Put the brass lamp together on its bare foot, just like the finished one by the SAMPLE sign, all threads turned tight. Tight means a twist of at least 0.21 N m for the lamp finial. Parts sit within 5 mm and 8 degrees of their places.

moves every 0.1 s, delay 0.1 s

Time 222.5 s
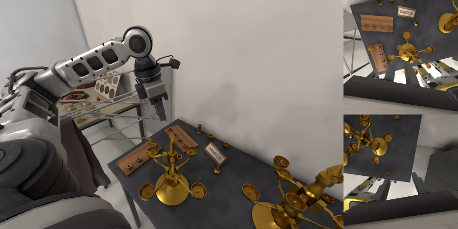C533 R603552233507598519593500462059e605524156 L490564341519598507531500405029e414535327 E542533

L490541527501524498500
L490541527501525498500
L490541527500526498500
L490540526500527498500
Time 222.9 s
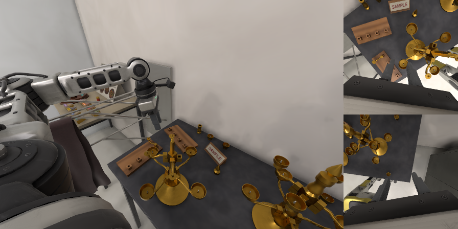C533 R603552233507598519593500462059e605524156 L486582353523597499496500400033e408536322 E542533

L490541526500527497500
L490541526500525497500
L490540526500524498500
L490539525500522499500
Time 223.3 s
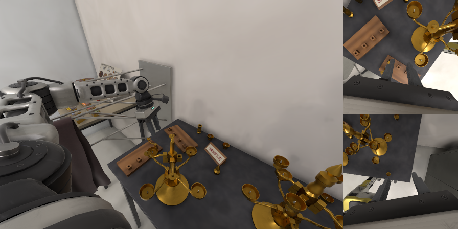C533 R603552233507598519593500462059e605524156 L481600364525596488458500409033e411539325 E542533

L491537523500519499500
L492533519500514499500
L494528516500510500500e516507509
L496523512500506500500
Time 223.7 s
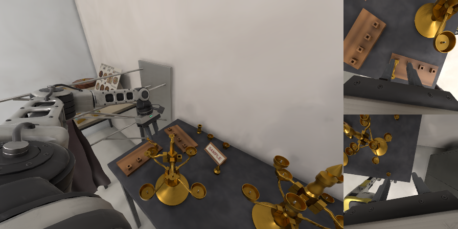C533 R603552233507598519593500462059e605524156 L477616374522596481436500423033e419545330 E542533

L498517508501503500500
L498510503
hold
L500500500500500500500
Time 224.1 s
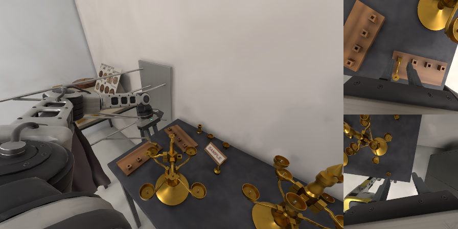C533 R603551233507598519593500462059e605524156 L476622377521596481433500426033e423547332 E542533

hold
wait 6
L502507500
L503515499500501500500
L502520499
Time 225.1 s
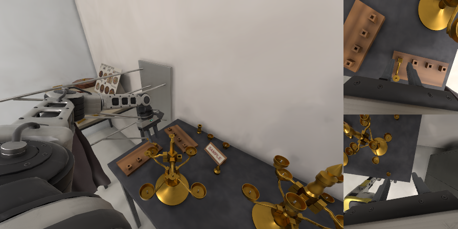C533 R603552233507598519593500462059e605524156 L477624377522596481433500426033e424547332 E542533

L501519500
L500514500
L501509500
L500505500
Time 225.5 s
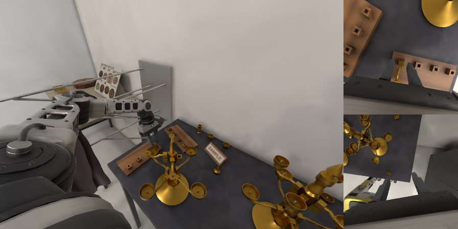C533 R603552233507598519593500462059e605524156 L477631376521596480432500426033e426551333 E542533

hold
L500501500
L500500500500500500487
hold
hold
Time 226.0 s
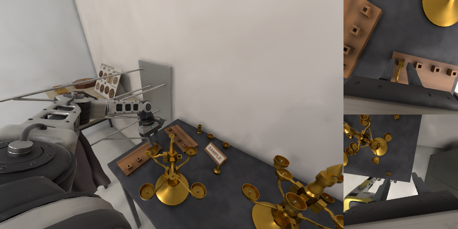C533 R603552233507598519593500462059e605524156 L477632376521596480432500426033e427551333 E542533

hold
L500500500500500500480
hold
hold
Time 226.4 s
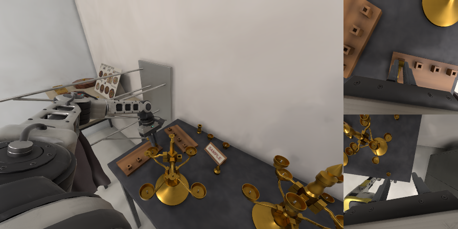C533 R603552233507598519593500462059e605524156 L477632376521596480432500426013e427551333 E542533

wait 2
L500497500
L500494500
L500489500
L500485500
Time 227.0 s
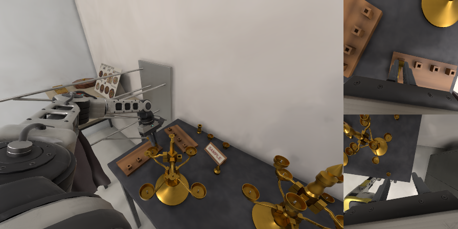C533 R603552233507598519593500462059e605524156 L477630376521596480432500426013e426551333 E542533

L500483500
L500484500
L500490500
hold
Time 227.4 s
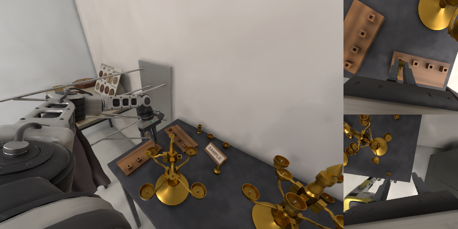C533 R603552233507598519593500462059e605524156 L477623376521596480432500426013e424548332 E542533

hold
hold
L511488495500507500500
L523476490500515500500
L531472486500524500500
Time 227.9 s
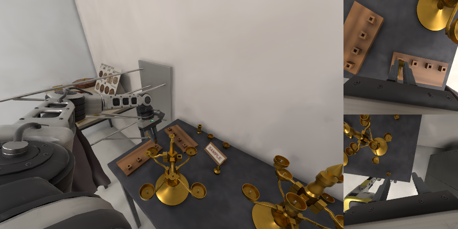C533 R603551233507598519593500462059e605524156 L479621375521596479429500429013e425548332 E542533

L533474484500531500500
L532476484500534500500
L529477485500535500500e526494510
L525478485501535500500
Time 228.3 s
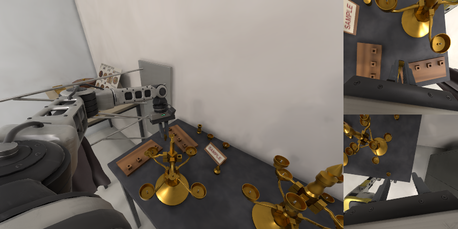C533 R603552233507598518593500462059e605524156 L494608368508596472404500472013e436546338 E542533

L522479484501535500500
L520480482500535500500
L517479481500535500500
L515479480500535500500
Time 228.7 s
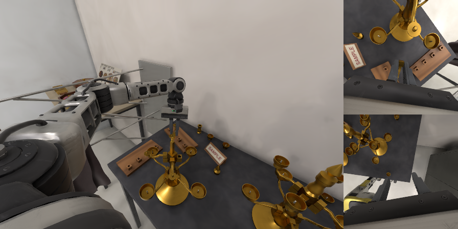C533 R603552233507598518593500462059e605524156 L503600362495596473402500519013e443545340 E542533

L512479478501535500500
L510479476501535500500e510491502
L508479475500535500500e509488502
L506478473500535500500e508483502
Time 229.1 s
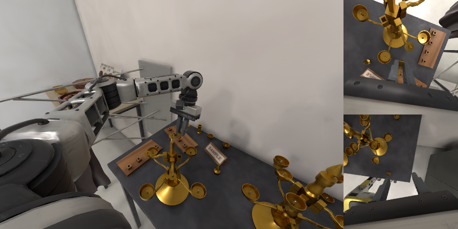C533 R603552233507598519593500462059e605524156 L508591352482596481425500567013e449542341 E542533

Re500500501 L505478470500534500500e506479501
L502480466499533500500e503479500
L499485464499531500500e503482499
L494495467500525500500e497486499
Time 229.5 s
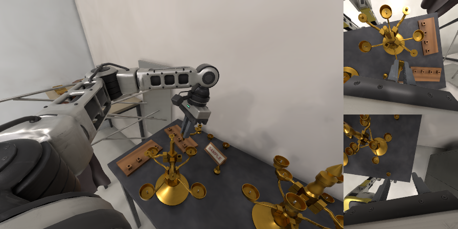C533 R603552233507598518593500462059e605524156 L510582339475596492469499595013e452533341 E542533

L489504472500518500500
L489510480499510500500
L492513487
L496508494
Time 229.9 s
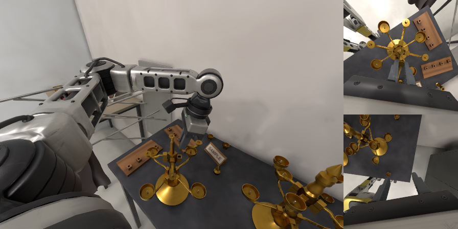C533 R603552233507598519593500462059e605524156 L506583327474596500498499600013e450531341 E542533

hold
hold
hold
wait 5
L501501499500500501500
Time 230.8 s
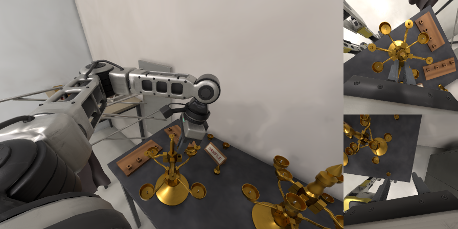C533 R603552233507598519593500462059e605524156 L505585325473596500498500600013e449532341 E542533

L502503499500500503500
L502505499500501505500
L501505500
L500505500
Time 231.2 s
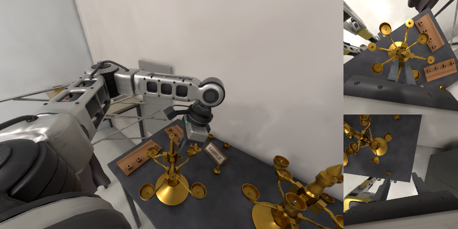C533 R603552233507598519593500462059e605524156 L506586325469595500499500600013e452532341 E542533

L500505500
L500505500500500499500
L499505500500500498500
L499505500
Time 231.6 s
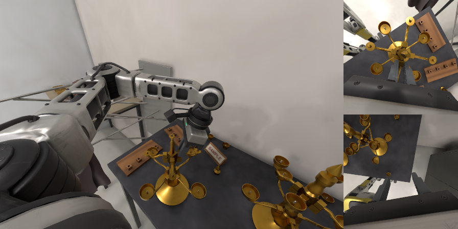C533 R603552233507598519593500462059e605524156 L506588325470595500499500600013e452533341 E542533

L500505500500500499500
L500506500500500499500
hold
hold
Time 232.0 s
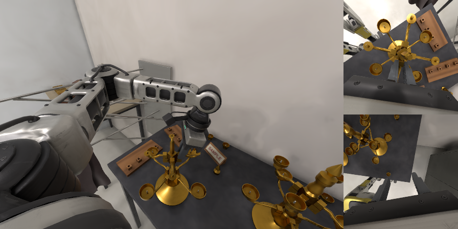C533 R603552233507598519593500462059e605524156 L506591325471596500499500600013e451534341 E542533

hold
L499501500500499500511
hold
hold
hold
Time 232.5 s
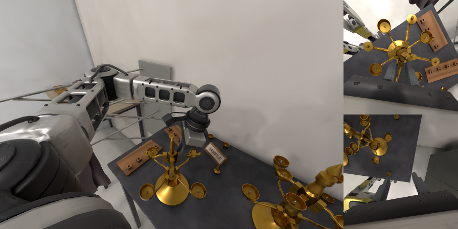C533 R603552233507598519593500462059e605524156 L505591325472596500498500600024e451535341 E542533

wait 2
R507512513502500499497 L506486503500498500500
R514524526503500499500 L512473506500492500500
R518531534505499498500 L514474509500480499500
R519533537507499497500 L511483510500470499500e502490499
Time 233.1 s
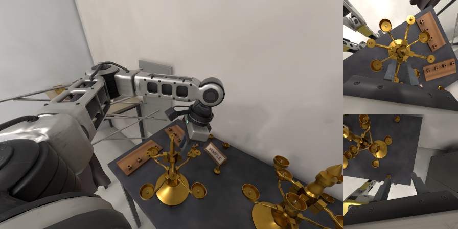C533 R606557239508598521593500462056e606523158 L508585326472596498493500600024e453532342 E542533

R520534539508499497500e508500518 L508488510500465499500
R520534539508499497500 L506489510500464499500
R520534539509500496500 L502489508501464499500
R520535539510500496500 L498489505501464500500
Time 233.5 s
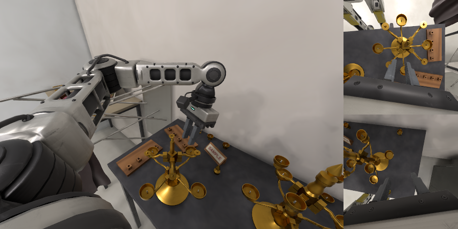C533 R615571255511595531593501464056e610523166 L512578331478596485446500584024e452529341 E542533

R521534540511499496500 L496488503500464499500
R521534540511499495500 L495489501500464499500
R520534539511499495500e507509528 L495490501501464500500
R520534539511499496500e506510529 L495489501501464500500
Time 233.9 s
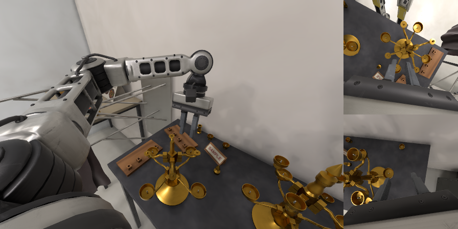C533 R624587272517588544593500464056e614527177 L511574332489597477410501543024e445529340 E542533

R520533539510499496500 L495490500500465500500
R520533539510499496500 L494490500500465500500
R520533539510499497500 L494490500501464500500
R520534538509500497500 L494491500501464500500e479496492
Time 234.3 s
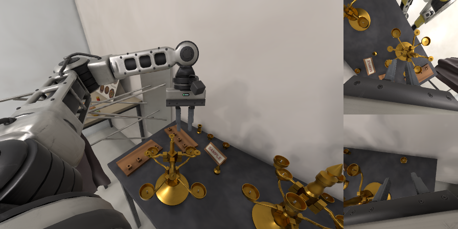C533 R633601289521580557594500466056e616533190 L508569332503597475400501490024e436528338 E542533

R519533538508500497500 L494491501500464500500
R518532536507499497500 L493491501500464501500
R516529531506500497500 L492491501500464501500
R513525525505500498500 L492490501500464501500
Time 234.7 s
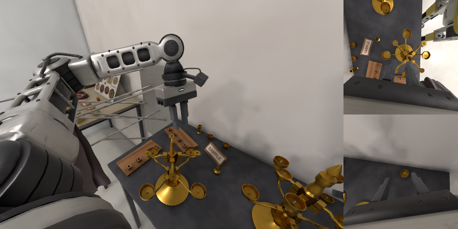C533 R641616305523572566594500467056e614544206 L505565332515597482420500440024e428528334 E542533

R510521518e490516525 L492490501500464501500
R507517511e492513519 L491490500500464501500
R504510506501500499500 L491490500500464501500
L490490501500464501500
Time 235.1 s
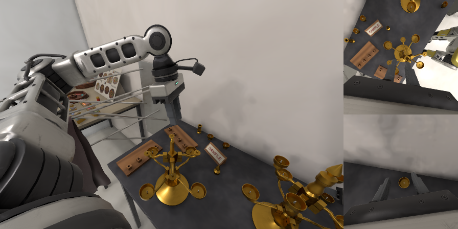C533 R645625313524569569594500467056e610552217 L502561333521597492464500407024e421528331 E542533

L489489500500465501500
L488488500500467501500
L489489500499471501500
L490491500499475500500
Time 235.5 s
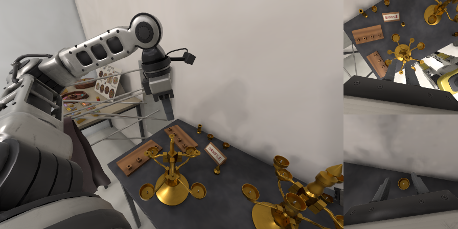C533 R645626314524568569594500467056e610553218 L497556333521598504516501401024e418528329 E542533

L491492500500481500500
L492493500500486501500e496495497
L496496500499492501500e499494498
Le500499500
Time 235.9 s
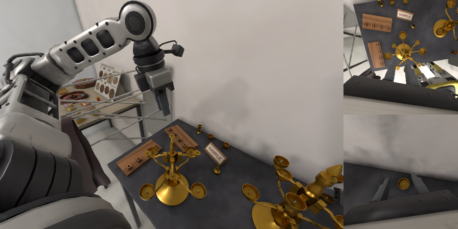C533 R645626314524568569594500467056e610553218 L493552333518598509545500411024e417527328 E542533

L500500500500500500500
hold
hold
hold
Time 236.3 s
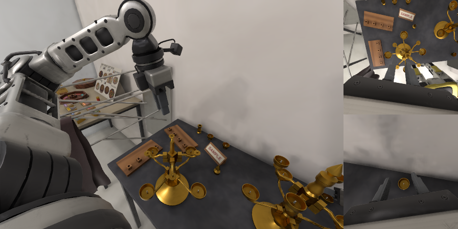C533 R645626314524568569594500467056e610552218 L493552333518598509547500412024e417527328 E542533

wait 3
R501509499
R502517499
R501521499
R501518500500501500500
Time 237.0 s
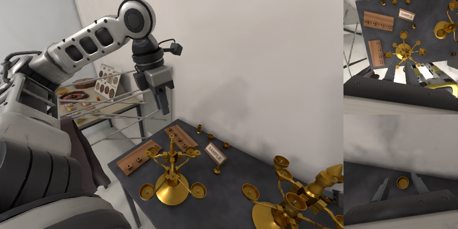C533 R646631314524568569594500467056e608558219 L493552333518598509547500412024e416527328 E542533

R500514500
R500510500
R501506500
hold
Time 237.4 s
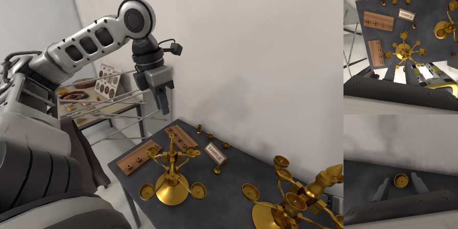C533 R646636314525568569594500466056e606562220 L493552333518598509547500412024e417527328 E542533

hold
hold
R500500500500500500487
hold
hold
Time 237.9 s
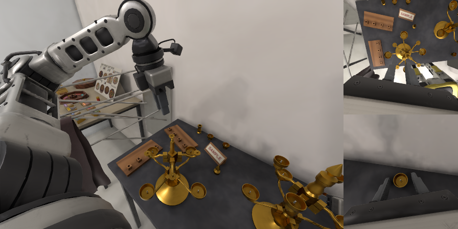C533 R646637314525568569594500466047e606562220 L493552333518598509547500412024e417527328 E542533

hold
R500500500500500500460
R500500500500500500460
R500500500500500500490
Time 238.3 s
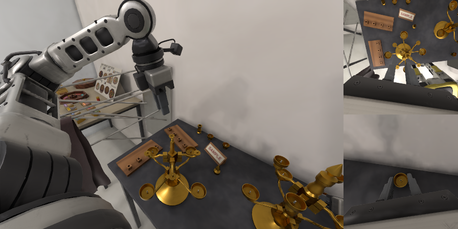C533 R646637314525568569594500466034e606562220 L493552333518598509547500412024e417527328 E542533

R500500500500500500490
R500497500500500500490
R500491500
R500484500
R500478500e508478497
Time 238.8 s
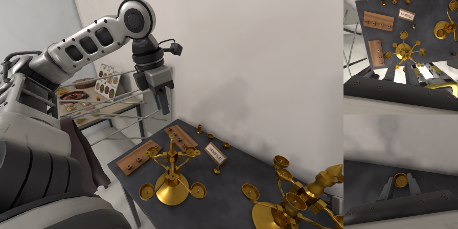C533 R646635314525568569594500466034e607561220 L493552333518598509547500412024e416527328 E542533

R500481500e506481496
R500490500e503491498
Re501498499
R500500500
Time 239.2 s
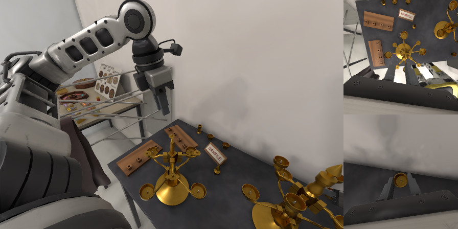C533 R646628314525568569594500466034e609554218 L493552333518598509547500412024e417527328 E542533

hold
hold
R500482500500498500500
R499463500500496500500
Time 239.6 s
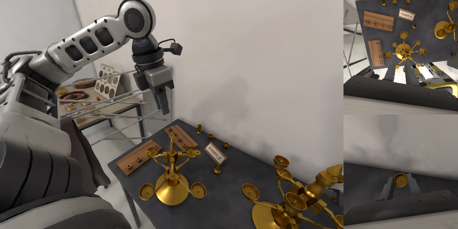C533 R646628314525568569594500466034e609554218 L493552333518598509547500412024e417527328 E542533

R499451500500495500500e509473484
R498448501500493500500e508477486
R498447501500492501500e506480485
R498447501500491501500e504483486
